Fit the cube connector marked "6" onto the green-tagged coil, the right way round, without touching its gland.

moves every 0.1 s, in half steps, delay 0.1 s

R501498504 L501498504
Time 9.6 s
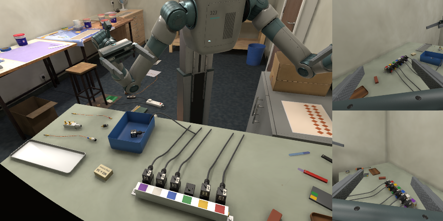C535 R471566414565518426424514437128e441626506 L626565393416522450449499586128e682604492

L501496504
Re505498503 L501492504e499494498
R501500502e512494505 L501484502e499486498
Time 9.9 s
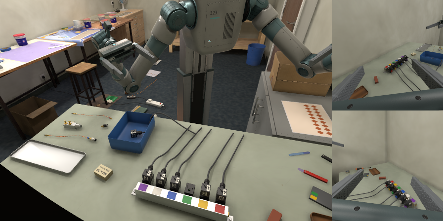C535 R471566414565518426424514437128e441626506 L626565393416522451449498586128e682604492

Re520490508 L501476502e499478498
Re525488513 L501470502e500470500
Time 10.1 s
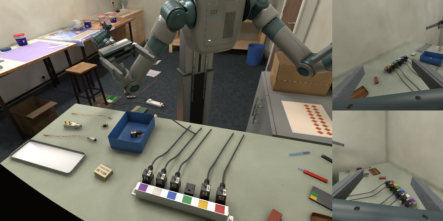C535 R471566414565518426424514437128e442626507 L626564393416522451449498586128e682603492

Re530484515 L501464504e500464500
Re533480519 L501458504e500458500
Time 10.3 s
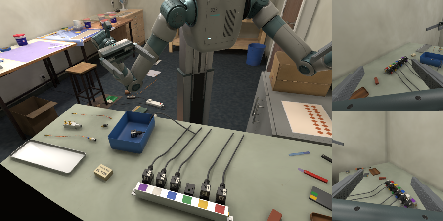C535 R471566414565518426424514437128e444625508 L626561393416522451449498586128e682601492

Re538476519 L501452504e497454499
Re538472521 L501448504e497450499
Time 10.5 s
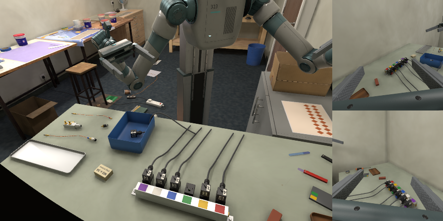C535 R471566414565517426424514437128e446623509 L626558393416522451449498586128e682598492

Re541470522 L501446504e497448499
Re541468522 L501444504e500446500
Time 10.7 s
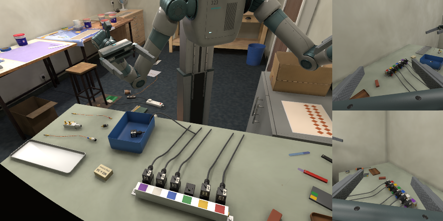C535 R471566414565518426424514437128e450621511 L626553393416522451449498586128e682593492

Re540466521 L501444504e500446500
R501498504e540466519 L501446502e499446498
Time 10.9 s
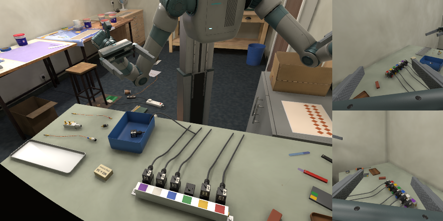C535 R471566414565517426424514437128e453618513 L626549393416522451449498586128e682589492

Re535466518 L501448502e499450498
Re532468515 L501452502e499454498
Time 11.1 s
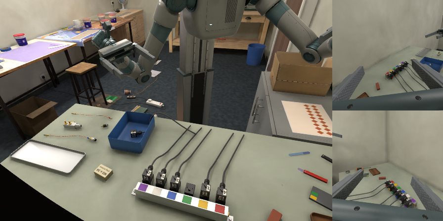C535 R472566414565517426424514437128e457616515 L626544393416522451449498586128e682584492

Re527470512 L499456504e499458498
Re522474510 L499462504e500464500
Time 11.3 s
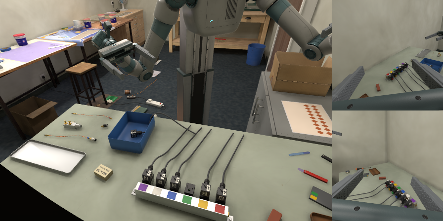C535 R472566414565517426424514437128e460613517 L626541393416522451449498586128e682580492

Re517478507 L499470504e500472500
R501496504 L501478502e499478498
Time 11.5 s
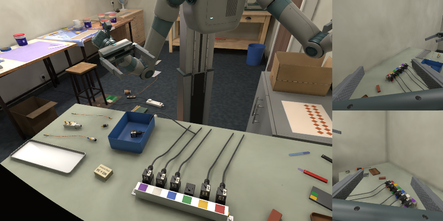C535 R471566414565518426424514437128e462610518 L626537393416522451449499586128e682577492

L501486502
hold
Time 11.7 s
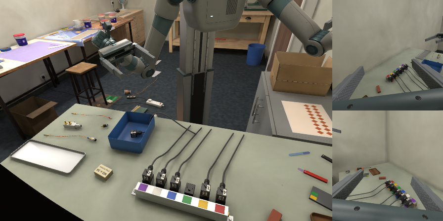C535 R472566414565518426424514437128e463609518 L626536393416522450449499586128e682575493

R499498503
hold
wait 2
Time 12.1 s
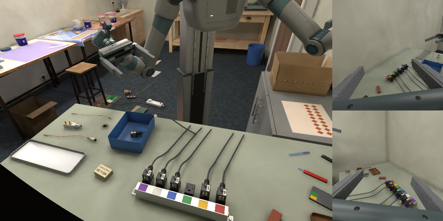C535 R472566414565518426424514437128e463608519 L626536393416522451449498586128e682574492

hold
R503496501498500501500
R506494500496500499500
R510488497493500498500e506500498
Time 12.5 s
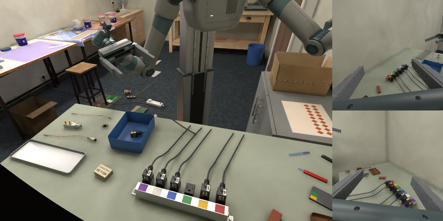C535 R471566414565518426424514437128e463608519 L626535393416522451449498586128e682574492

R515484493489500497500e504500501
R520478489485498499500e505500503
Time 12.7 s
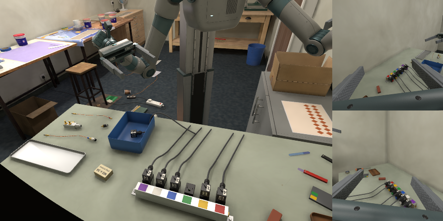C535 R472565413565516425424513437128e464609518 L626535393416522451449498586128e682574492

R525472486480498498500e509504501
R530464482475500495500e513504502
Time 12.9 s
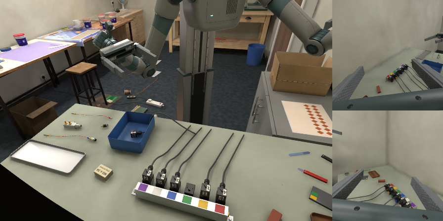C535 R474564412565513425424511436128e464609519 L626535393416522451449498586128e682574492

R532460481473502494500e516506503
R536454480470502493500e520508504
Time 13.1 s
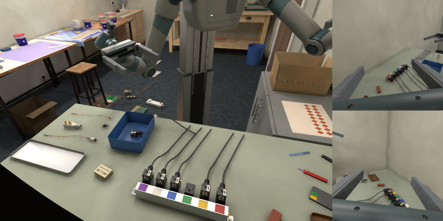C535 R476561411566508425424508435128e465609519 L626535393416522450449498586128e682574492

R536450480468504491500e522508503
R537444479465506488500e525508505
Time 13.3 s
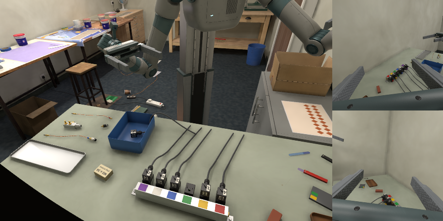C535 R479558409565500424424504435128e467609520 L626536393416522451449498586128e682574492

R536442480462508487500e528510508
R532438481462512485500e530510507
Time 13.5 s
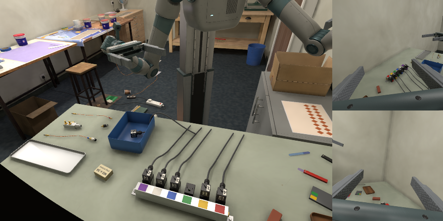C535 R482554407564491424423500436128e468610520 L626535393416522451449498586128e682574492

R528438483461516483500e532510509
R522438484462520481500e535510510
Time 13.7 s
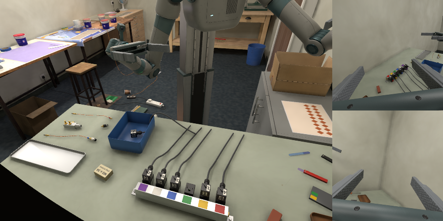C535 R485548405561480424421496438128e471611521 L626535393416522451449498586128e682574492

R516440484464522480500e536510507
R510444486467526477500e537508509
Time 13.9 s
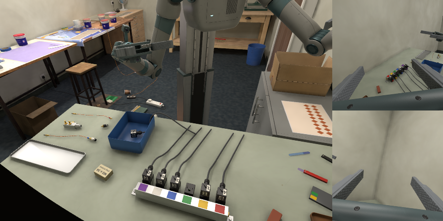C535 R487545404557471423419494442128e473612522 L626535393416522451449498586128e682574492

R502452487473530475500e539508510
R494462487479536473500e540508512
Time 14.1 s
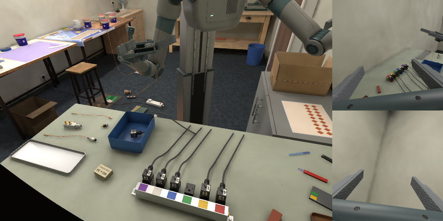C535 R488538402548457424414493450128e476612523 L626535393416522451449498586128e682574492

R485474486483540474500e542508512
R474492485489544474500e542508514
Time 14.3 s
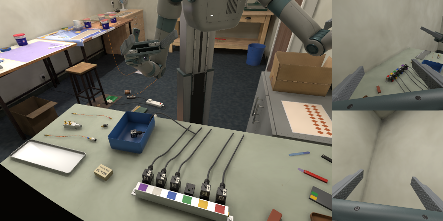C535 R488535400537449423409497459128e479613524 L626535393416522450449498586128e682574492

R458514482499548477500e543506516
R438538484508556480500e542504520
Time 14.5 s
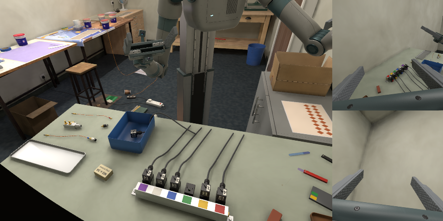C535 R487533399523443421404502470128e483613525 L626535393416522450449498586128e682574492

R419560490516562484500e540500525
R401580500524568490500e536498533
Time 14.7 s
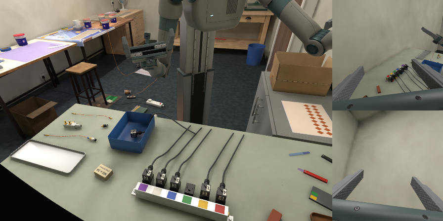C535 R482536397507443418401509485128e487614527 L626535393416522451449498586128e682574492

R390594517530572495500e534496535
R386604533535574497500e531494536
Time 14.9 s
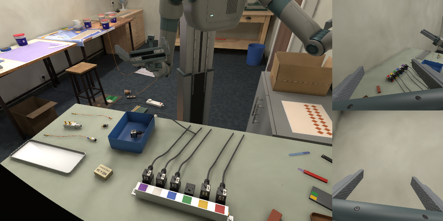C535 R475542396489448415401513505128e490614530 L626535393416522451449498586128e682574492

R390610548539574498500e533494536
R394610564539574498500e531494532
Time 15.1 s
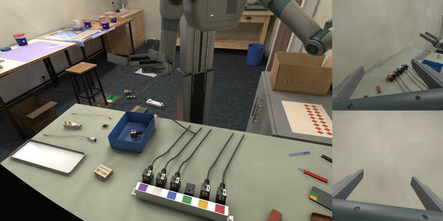C535 R465551398470457415405512528128e493613533 L626535393416522451449498586128e682574492

R404608573541570497500e534494527
R414608578539564491500e535498516
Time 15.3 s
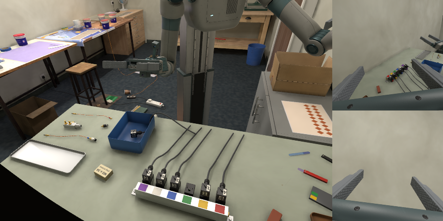C535 R456560403452467419413507549128e496613536 L626535393416522451449498586128e682574492

R427608574537558484500e537502503
R443612565531552473500e537506486
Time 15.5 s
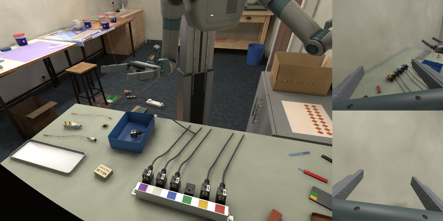C535 R448569409436476427424502565128e499612539 L626535393416522451449498586128e682574492

R461618548524546465500e538510467
R478622535520540458500e536512455
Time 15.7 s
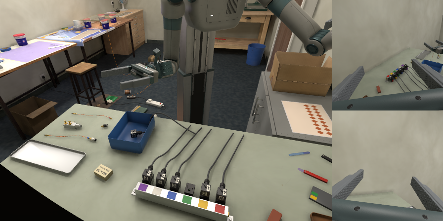C535 R444576413427484433433499574128e502612539 L626535393416522451449498586128e682574492

R494624521519534454500e535516445
R509620514518530452500e534514443
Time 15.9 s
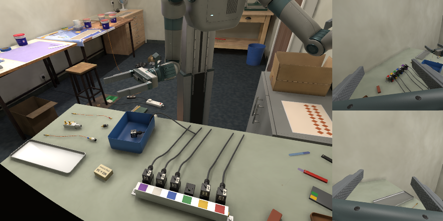C535 R440589418416500445445501584128e505613536 L626535393416522450449498586128e682574492

R522614510519526454500e533512441
R530604509517522457500e530510444
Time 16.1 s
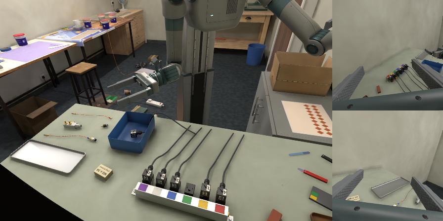C535 R441599419413514454453503588128e507614532 L626536393416522450449498586128e682574492

R538594507517518461500e528510449
R540582508516516463500e524508452
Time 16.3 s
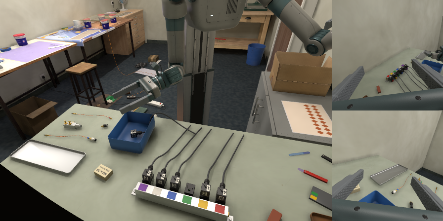C535 R443609420412527461460504592128e510615527 L626535393416522451449498586128e682574493

R542570505515514468500e521506455
R540560506514510470500e519504460
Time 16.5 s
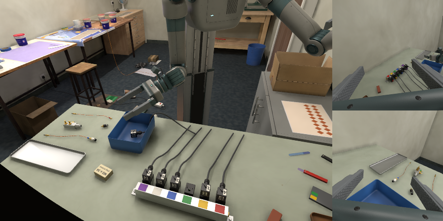C535 R447616420414538467465503594128e512616524 L626536393416522450449498586128e682574492

R535550505513508475500e517502467
R529538505510506480500e512502473
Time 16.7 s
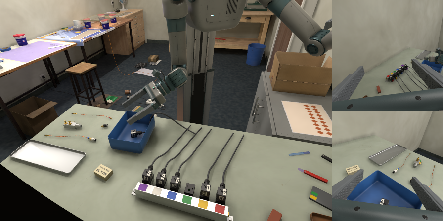C535 R450622421417547471469502595128e514616521 L626535393416522450449498586128e682574492

R522528503508504485500e510500478
R516518503505504490500e508500485
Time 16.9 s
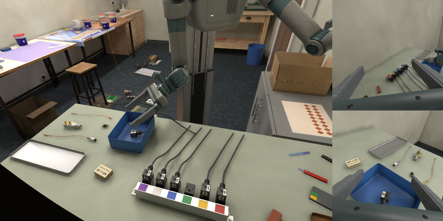C535 R453625421419553475471501596128e515616519 L626535393416522450449498586128e682574493

R509510503e505500488
Re502500493
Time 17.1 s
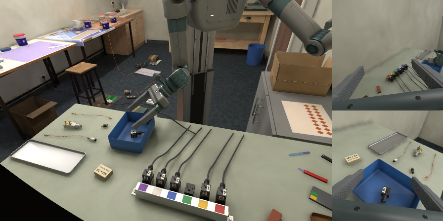C535 R455627421421556477472500596128e515616517 L626535393416522450449498586128e682574493

hold
hold
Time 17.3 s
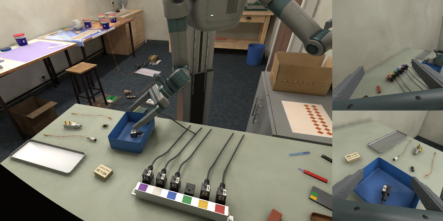C535 R455628421421557477472500596128e516616517 L626535393416522450449498586128e682574493

hold
hold
R497498503
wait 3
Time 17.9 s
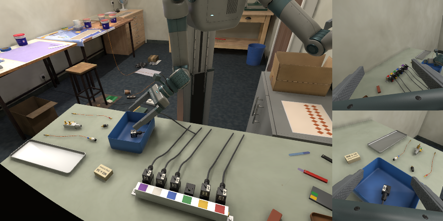C535 R455628422421557477472500596128e516616517 L626535393416522451449498586128e682574493

R497510503501502496460
R497522503503506491460
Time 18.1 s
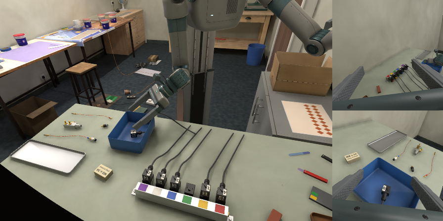C535 R455628422421557477472500596128e515616517 L626535393416522451449498586128e682574493

R495534504503510484460
R495542504503514478460
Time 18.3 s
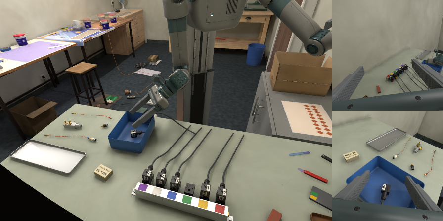C535 R455630422422560479474500597086e516616517 L626535393416522451449498586128e682574493

R495548504504518473468
R493552504505520471500
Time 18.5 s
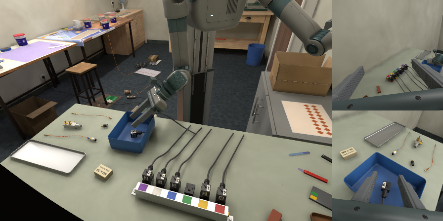C535 R455634422426565483478501598054e516617514 L626535393416522450449498586128e682574493

R491554505505518475500
R487556504505514482500
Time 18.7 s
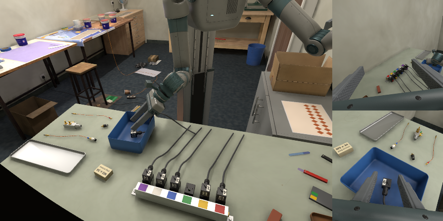C535 R454638422431571489484500599054e517617510 L626535393416522450449498586128e682574493

R484554503503508489500
R484548501
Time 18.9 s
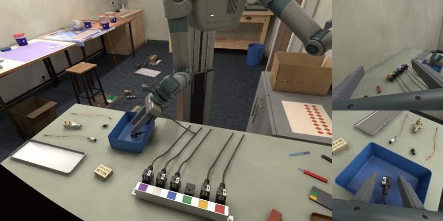C535 R453643422434574492488500599054e517617507 L626535393416522451449498586128e682574493

R484540501
R487530500
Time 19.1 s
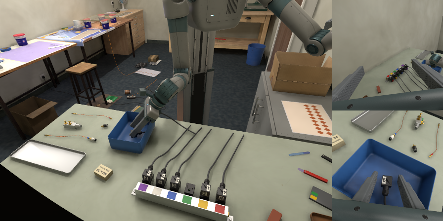C535 R452647422435575493489499599054e516617507 L626535393416522451449498586128e682574493

R492518501
hold
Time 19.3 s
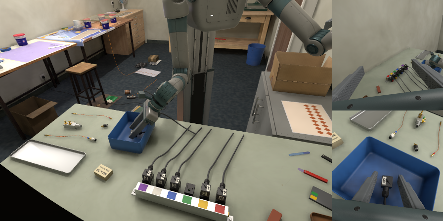C535 R451650422435576493489499599054e515617507 L626535393416522450449498586128e682574493

hold
R499498503500500500460
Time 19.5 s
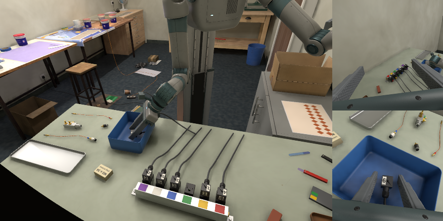C535 R450651422435576493489500599054e515617507 L626535393416522451449498586128e682574493

R499498503500500500460
R499498503500500500467
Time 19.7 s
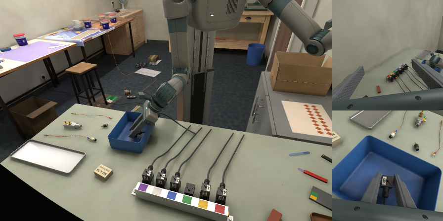C535 R450650422435576493489499599027e515617508 L626535393416522451449498586128e682574493

hold
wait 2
R500482500
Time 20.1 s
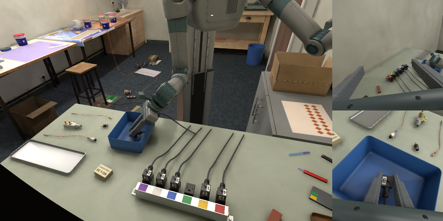C535 R450650422435576493489499599027e515617508 L626535393416522451449498586128e682574493

R500462500
R500436500
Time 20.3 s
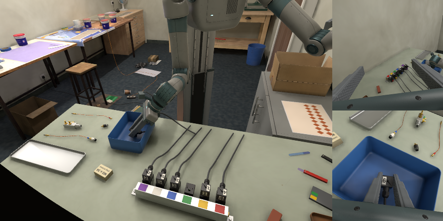C535 R450649422435575493489500599027e515617508 L626535393416522451449498586128e682574493

R500420500e505500469
R510404486500498500500
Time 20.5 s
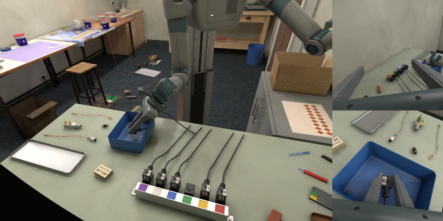C535 R451644422435576493489500599027e515617506 L626535393416522451449498586128e682574493

R522396470500494500500
R542402442500484500500
